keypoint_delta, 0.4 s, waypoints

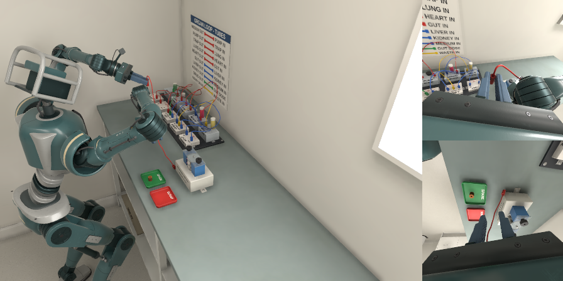R -222 801 1216, 30 91 -28, 68 0 74, 28. L -278 598 1369, 92 39 -1, -1 0 -100, 13. Base. Camera 973, 1 55 83, 100 -2 0

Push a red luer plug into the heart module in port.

R497502512502500500502500500 L471558595497504502499504478 B500500500
